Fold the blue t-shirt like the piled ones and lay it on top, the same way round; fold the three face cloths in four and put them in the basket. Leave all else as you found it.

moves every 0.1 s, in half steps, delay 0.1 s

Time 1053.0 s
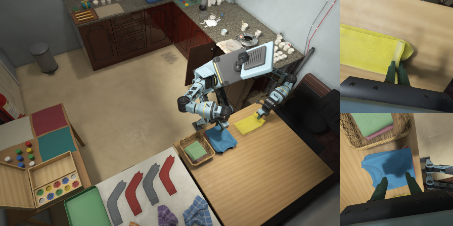C555 R597859464500600500455500589048e530823495 L694887509494600497588507547008e754833566

L468464482505500490500
L464466483505500490500
L463468481505500490500e453466464
L469476484504500492500
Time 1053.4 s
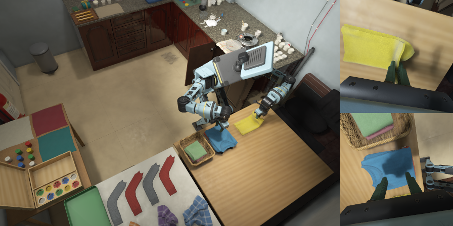C555 R597859464500600500455500589048e530823495 L687880505501600501588498547008e745828557

L476484487502500495500
L489492493
hold
L500500500
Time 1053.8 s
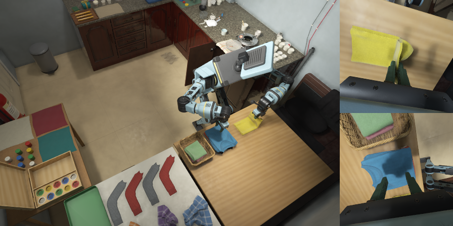C555 R597859464500600500455500589048e530823495 L683877503505600502588495547008e739824553

hold
hold
hold
B500496500
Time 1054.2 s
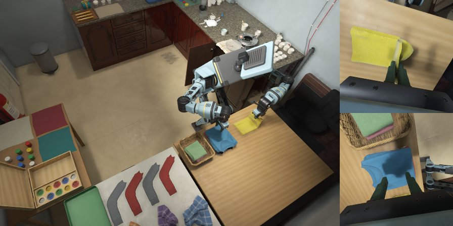C555 R597859464500600500455500589048e530823495 L683877503505600502588495547008e739824553

B500489500
B500481500
B500475500
B500471500
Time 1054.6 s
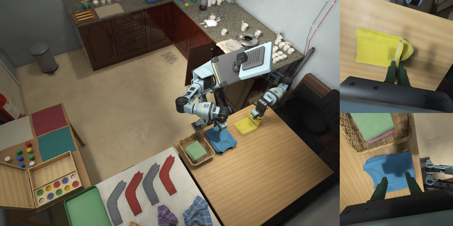C555 R592859461500600500455500589048e526823493 L678877500504600502588495547008e735824551

B500472500
B500477500
B500484501
B500492501
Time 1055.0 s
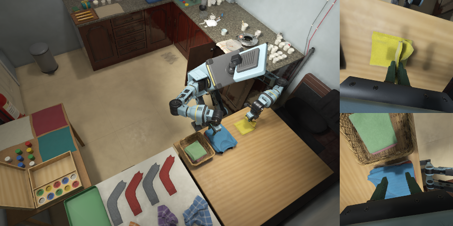C555 R581859456500600500455500589048e515823488 L668877495505600502588495547008e725824546

hold
hold
hold
hold
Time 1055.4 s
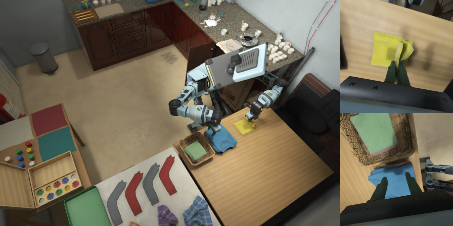C555 R581859456500600500455500589048e514823487 L667877495505600502588495547008e723824545

hold
hold
L492502495501500497500
L481506488504500494500
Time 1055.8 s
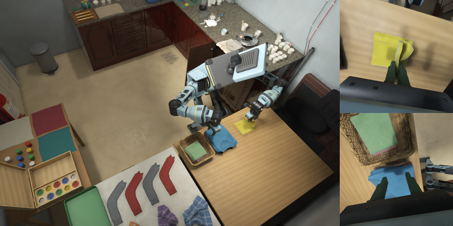C555 R581859456500600500455500589048e514823487 L667877495505600502588495547008e723824545

L472512482505500490500
L469518479506500487500
L466522478506500487500
L468524482505500490500
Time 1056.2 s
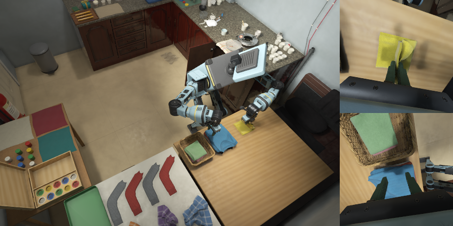C555 R581859456500600500455500589048e514823487 L661880491512599506587486547008e714824539

L470526483504500492500
L474530486502500495500
L479528489502500495500
L486522492
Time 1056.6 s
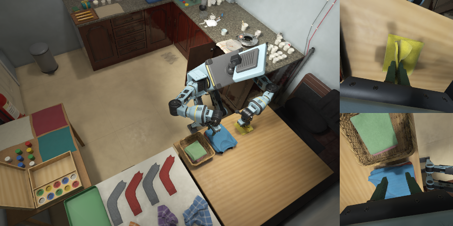C555 R581859456500600500455500589048e514823487 L655886487517598509586480547008e704827534

L492512496
hold
L500500500
hold
L500502500
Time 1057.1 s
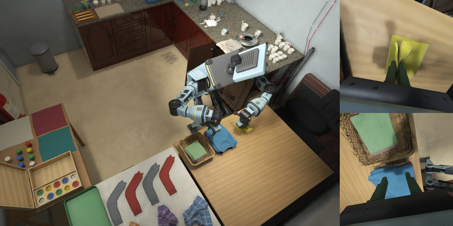C555 R581859456500600500455500589048e514823487 L654888486518598510586479547008e701829533

L500508500
L500514500
L500516500
L500516500e497502499
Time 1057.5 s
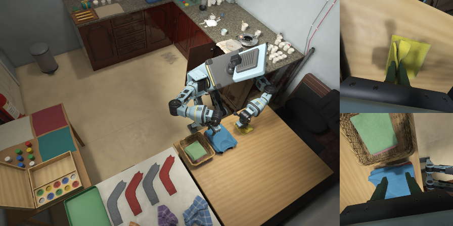C555 R581859456500600500455500589048e514823487 L654890486518598510586479547008e701830533

L500510500
L500504500
hold
hold
